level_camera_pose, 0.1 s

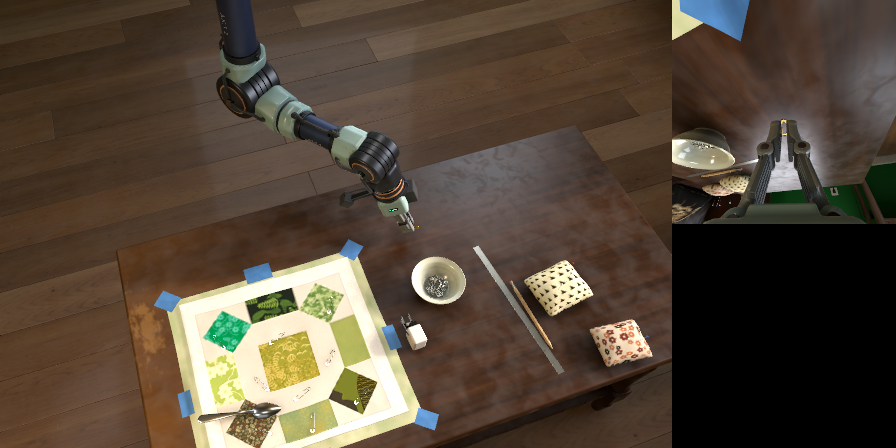R 150 1107 736, 34 94 1, -1 0 100, 6. Base. Camera 1144, 0 83 55, 100 0 0
R537777434534594501499500600006 B500500500

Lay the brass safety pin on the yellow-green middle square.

R529776424534594495514500599004
